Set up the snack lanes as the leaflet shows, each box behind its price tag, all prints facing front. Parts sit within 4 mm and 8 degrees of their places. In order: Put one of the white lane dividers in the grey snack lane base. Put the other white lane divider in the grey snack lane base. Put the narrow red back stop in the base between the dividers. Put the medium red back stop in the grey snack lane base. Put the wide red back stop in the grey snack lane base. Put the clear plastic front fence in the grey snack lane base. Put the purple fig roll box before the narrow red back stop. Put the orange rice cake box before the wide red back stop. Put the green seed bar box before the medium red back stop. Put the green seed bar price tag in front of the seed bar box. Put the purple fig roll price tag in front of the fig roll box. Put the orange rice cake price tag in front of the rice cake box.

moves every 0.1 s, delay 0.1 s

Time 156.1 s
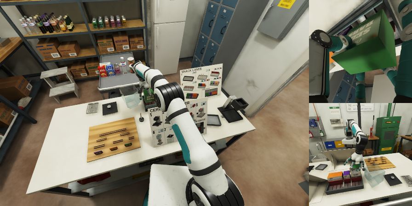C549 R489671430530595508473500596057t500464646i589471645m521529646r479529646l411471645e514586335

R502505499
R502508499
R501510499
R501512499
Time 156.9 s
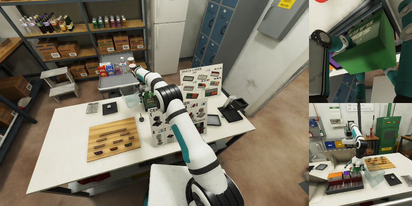C549 R490681430529595508473500596057t500464646i589471645m521529646r479529646l411471645e513590336

R502513499
R502510498m499491498r501491497
R501507498
R501505499
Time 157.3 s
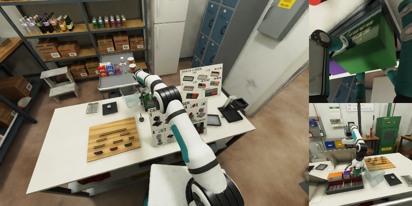C549 R490687430529595508473500596057t500464646i589471645m522529646r479529646l411471645e513593337

R501503499
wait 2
Rt500506499m499496499r500495499
Rt500499500m500499500r500499500
Rm501500500r500501500
Rm501501500r499501500
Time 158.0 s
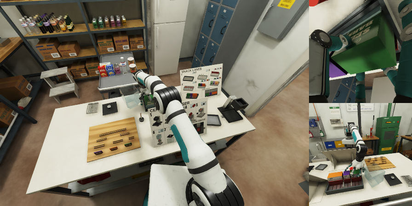C549 R490688430529595508473500596058t500462647i589471645m522529646r479529646l411471645e513594338

Rt500500499
Rt500499500m501501500r499501500
Rt500495500i502500499m504504500r496504500l498499499
Rt500492500i512496493m505507500r495506500l488496493
Rt500494500i515495491m504505500l487495492
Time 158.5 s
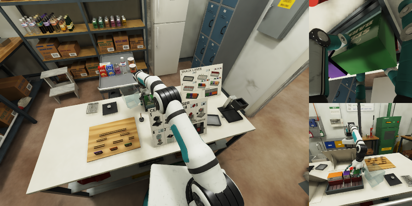C549 R490688430529595508473500596066t500459646i590471645m524532646r476533646l410471645e513594337

Ri516495490l487496492
Ri513496490m500501500l488496491
Ri509497492l489497492
Ri506498495l492497493
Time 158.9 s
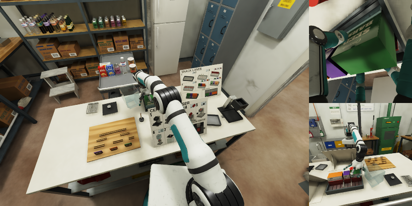C549 R490688430529595508473500596076t500454646i606466635m527536646r473537646l396466636e513594337

hold
Rl498499498
hold
hold
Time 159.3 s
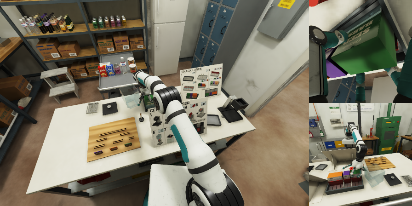C549 R490688430529595508473500596076t500454646i613464629m527537646r473537646l388463629e513594337

R501495499t500503500m498497500r502498500
R501490499t500507500m496495500r504495500
R501481498t500510500i500500499m494492500r506492500
R502474497t500511500m494491500r506491500
R503465495500500501500t500511500m493491500r506491500
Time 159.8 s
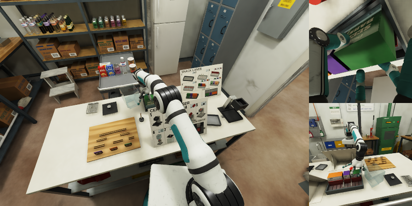C549 R490683430529595508473500596061t500462646i612464630m523531647r477531646l387463629e514590336

R505462489499500502500t500511500m501501500r507491500
R508472476499500504500t500511500r507491500
R510487464498500506500t500503499m498496499r501498499
R506494456498500507500t500510495i502499498m490486496r505493496l504501503
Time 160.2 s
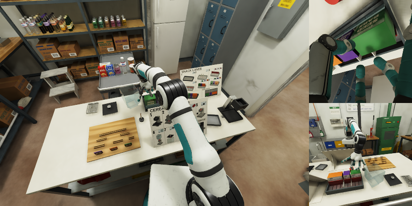C549 R492671425526596508472500596044t500474647i609465633m521529647r484523646l387463629e516578331

R497498451497500508500t500502500i504499496m498498500r501499500l499500500
R485502451497500509500m499500501r501499502
R475505455497499509500m500500502r500500502
R469509463497499509500r501498501
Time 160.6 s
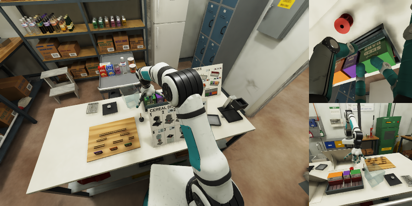C549 R488671402513599504472499596034t500478646i609465633m517524646r486520646l388464629e520559318

R467514472497500508500i504498496m497496500
R471518482498500507500t500502499m499498499r501498499
R479520490498500505500t500512494i502499498m494492495r506492495l504501503
R489518496499500503500t500500501i504499497m499499500r501500500l500499500
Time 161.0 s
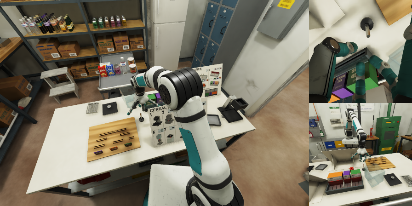C549 R475677392503600501472500596030t500478646i609464632m515520647r487518647l387464629e517559317

R497513498t500499500m499499500r501500500l500499500
R500506499t500502499i501500499m498497499r502497499l503501503
R501502498t500497501i502499498m500500501r498502501l499500500
hold
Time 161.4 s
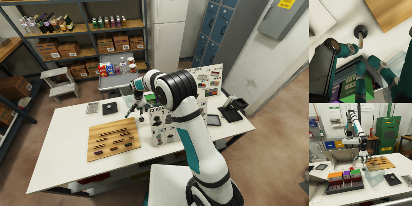C549 R472683391500600500472500596023t500482645i612464630m512517645r489515645l388463630e515562318

R501499499r497504502
Rm501501501
R501500499
R501502499
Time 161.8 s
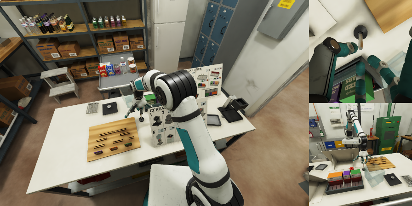C549 R472683391500600500471500596027t500479646i613463629m513517646r487517646l388463630e515562319

R501507499
R501513499
R501516499
R501516499
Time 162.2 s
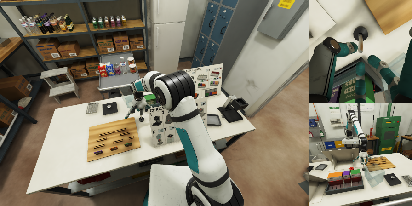C549 R472687391500600500472500596028t500478646i613463629m513518647r487518646l388463630e514564320

R501514499
R501509499
R501504499
hold
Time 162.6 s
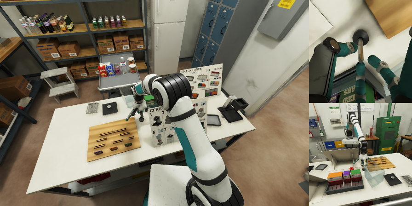C549 R472693391500600500471500596028t500478646i613463629m513518647r487518646l388463630e513567322

hold
Rt500501500m499499500r501499500
Rt500504500m497496500r503496500
hold
Rt500504500m497496500r503496500
Rt500504500m497496500r503496500
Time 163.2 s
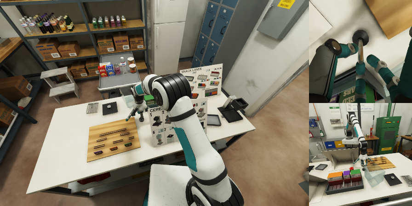C549 R472694391500600500471500596021t500482646i613463629m511515647r489515647l388463630e513567322

Rt500504500m497496500r503496500
Rt500504500m497495500r503496500
Rt500504500m497495500r503495500
Rt500505500m497495499r503495499
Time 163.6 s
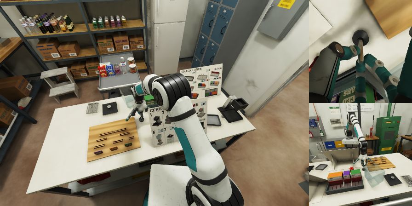C549 R472694391500600500471500596011t500486646i613463629m508510647r492510647l388463630e513567322

Rt500499500m498498499r504495499
Rt500499500m499499499r505494502
Rt500504498m497497498r502498499
Rt500509496i498501502m496495497r503497496l501501501
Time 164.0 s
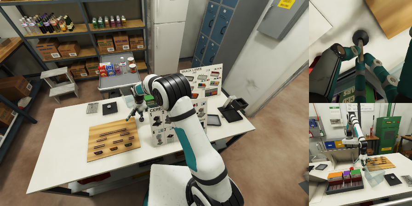C549 R472694391500600500471500596008t500486647i613463629m507509647r494507650l388463630e513567322

Ri494502505m495494496r503496493l505502504
Ri494502505l507502506
Ri494502505l506502505
Ri494502505m497493497l504501503
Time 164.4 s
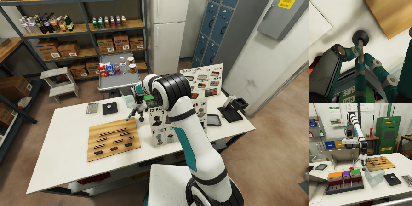C549 R472694391500600500471500596006t500488647i608465633m506509647r494507647l394466636e513567322

Ri494502505
Ri494502504
Ri494502504
R501496499i494502504m497493496l499500499
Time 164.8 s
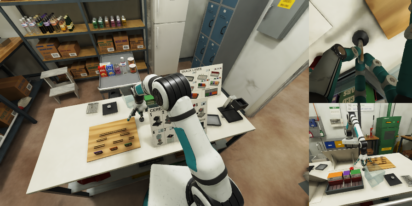C549 R472694391500600500471500596006t500488647i601467639m506509648r494507646l400468640e513567322

R500492500i493502504
R498491507
R497492514t500508496l498499499
R497497518i496502502
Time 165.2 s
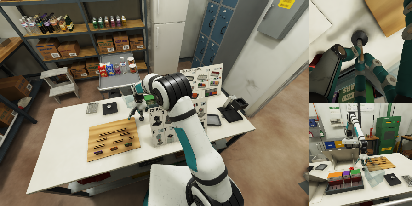C549 R472691393500600500471500596006t500488647i594469643m506508648r494507646l403469642e513567322

R496501518i496502502r504495497
R497504511m496492496
R499504504m496492495
R501504501t500509495
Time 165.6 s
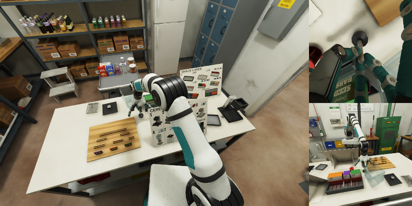C549 R470692400500600500472500596005t500488647i590471645m507508648r494507647l401467640e512573326

R501504499i499500500
Rr504495496
Rm496491495
Rt500510495
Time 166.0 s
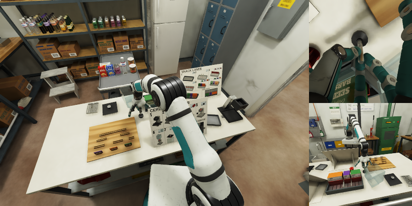C549 R470694400500600500472500596005t500488647i589471645m506508647r494507646l400467640e512574326

hold
Rt500507496m497493496r503496497
Rt500502499m499498499r501498499
Rt500499500m501500500r499500500
Rm500501500r500501500
Rt500499500m501501500r500501500
Rr499501500
Rt500497499i502500499m502503499r498503499l499500499
Rt500493499i509497495m504506499r495507500l495499496
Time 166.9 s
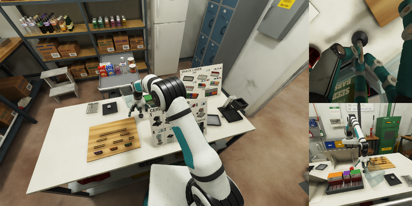C549 R470694400500600500472500596009t500486647i589471645m508510648r493508647l400467640e512574326

Rt500491499i513496493m505508499r494509500l492498494
Rt500494500i517494489l490497492
Ri514495490l492497493
Ri510497493l494498495
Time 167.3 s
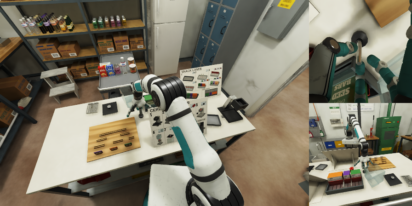C549 R470694400500600500472500596027t500478646i604466637m512517646r488516646l392465634e512574326

Ri506498495
Ri504499497l498499498
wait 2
R501495499t500497500m502503500r498504500l499500499
R501490499t500493500m504506500r496506500
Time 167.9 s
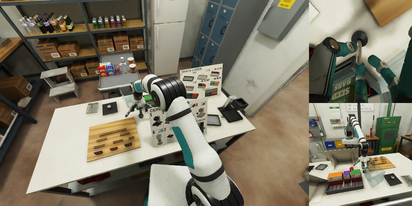C549 R470694400500600500472500596029t500478647i613464629m513518647r487517646l388463630e512573326

R501481499t500490500m506508500r494509500
R501473498t500489500m507509500r493510500
R498463496t500489500m507510500r493510500
R494458492t500489500m507510500r493510500
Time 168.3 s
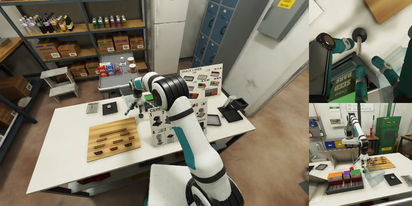C549 R470686400500600500472500596047t500468647i613464629m518525646r482525646l387463629e513570324

R486461481501500501500t500489500m507510500r493510500
R478470469502500501500t500489500m507510500r493510500
R475485459503500501500t500488500m507510500r493510500
R477499454t500488500m507510500r493510500
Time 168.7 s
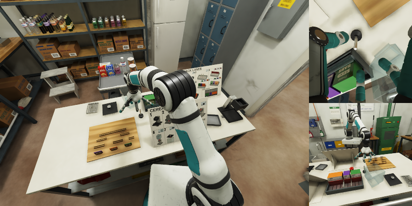C549 R463671392499600502472498596075t500454647i613464629m526537647r473537646l387463629e513560315

R481508451502500501500t500488500m507510500r493510500
R484513451503500501500
R488516450
R492518450502499501500
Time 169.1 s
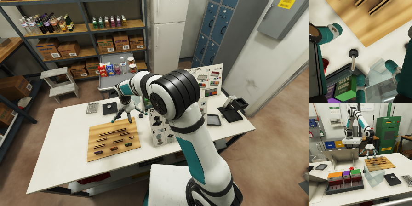C549 R454674369498600507472493596104t500440647i613464629m535548647r465548646l387463629e511552302

R495520451502499501500
R498521451502500501500
R502522451502500501500
R505522451502500501500
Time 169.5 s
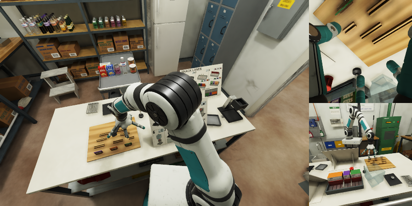C549 R451683351497599510471489595106t500439647i613464629m535549647r464549646l387463629e509549296

R508522455502500501500
R510522460502500501500
R511520469502500501500
R510517477
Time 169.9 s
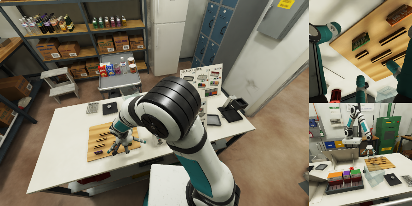C549 R454693332496599514471485595106t500439647i613464629m535549647r464549646l387463629e507548290

R506513488
R503509496500500500500
R501505499
R501501499
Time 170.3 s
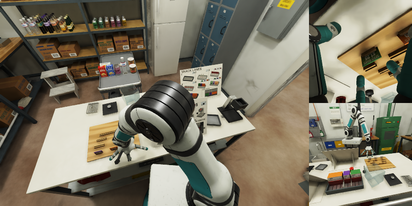C549 R457699325495599515472484595106t500439647i613464629m535549647r464549646l387463629e504549289

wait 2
R501499500
hold
R501499501
hold
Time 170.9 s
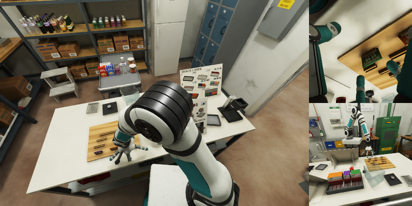C549 R457700325495599515472484595106t500439647i613464629m535549647r464549646l387463629e504549289

hold
hold
R500502500
R500506499
R500510499
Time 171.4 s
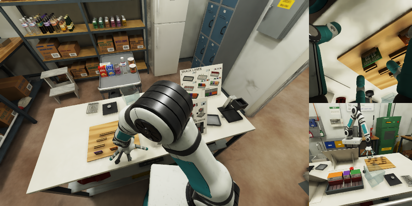C549 R457700326495599515472484595106t500439647i613464629m535549647r464549646l387463629e503550290

R500513499
R501511499
R501507500
hold
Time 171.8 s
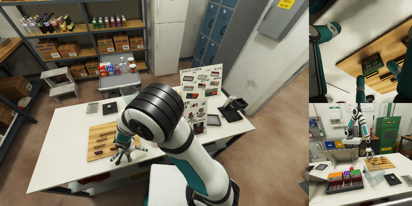C549 R457705326495599515471484595106t500439647i613464629m535549647r464549646l387463629e500553292

hold
R501499499
hold
Rt500502500m499498500r501498500
Rt500505500m497496500r503496500
hold
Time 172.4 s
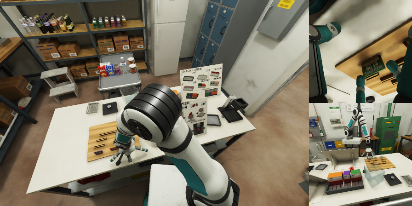C549 R457706326495599515471484595106t500439647i613464629m535549647r464549646l387463629e500553292

Rt500505500m497496500r503496500
Rt500505500m497496500r503496500
Rt500502500m499498500r501498500l501500501
Rt500501500i498500502r501499500l504501503
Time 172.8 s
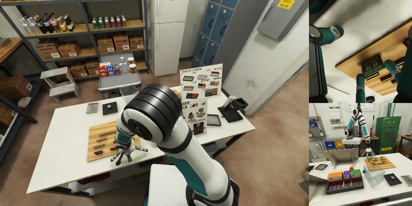C549 R457706326495599515472484595094t500445647i613464629m532545647r468545646l387463629e500553292

Rt500502500i497501503m498498500r502498500l505501505
Rl505502504
Ri498501502r502498500l504501503
Ri498500501m498498500l503501502
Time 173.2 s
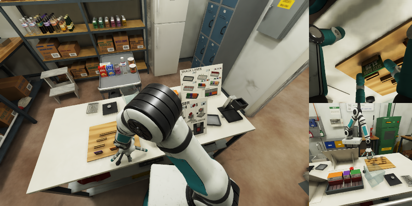C549 R457706326495599515472484595090t500448647i610464632m532543647r468543646l393465634e500553292

Ri503499497m499499500l494498495
Rl494498495
Rm498499500r502499500l494498495
hold
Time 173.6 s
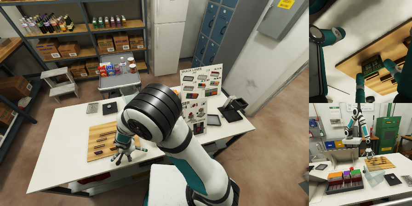C549 R457706326495599515472484595090t500448647i612463629m532543647r468543646l388463629e500553292

R501499499r503499500
Rm497499500
hold
Rr503498500
Rm497498499
hold
Rr504498500
Rm496498500
R501499499
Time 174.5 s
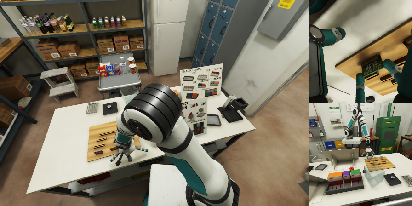C549 R457706326495599515472484595089t500448647i613463629m531542646r469543647l387463629e500553292

R501496499r504498500
R501491500
R500482501
R500473502
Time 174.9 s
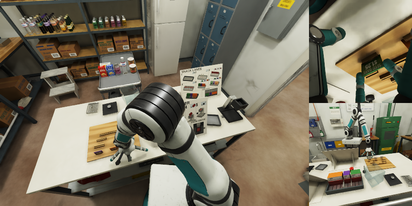C549 R457702326495599515472484595088t500448647i613463629m531542647r469542647l387463629e502551290

R497465507
R494460515501500500500m496499499r504499499
R491460526
R490464536501500500500m495499499r505499499
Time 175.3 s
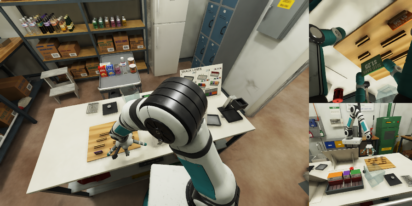C549 R454688331495599516471483594088t500448647i613463629m531541647r469541647l387463629e509546287

R492471544
R496478549501500500500m495500500
R501484552502500501500
R506488553503501501500
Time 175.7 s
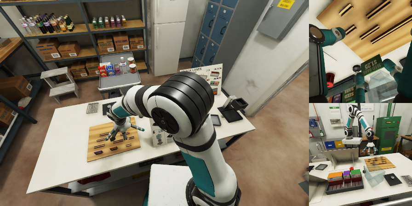C549 R451676354495598517471482594088t500448647i613463629m531542646r469541646l387463629e513546293

R512492551r505500500
R516494550502500501500
R523497548502500501500
R528500546503501500500
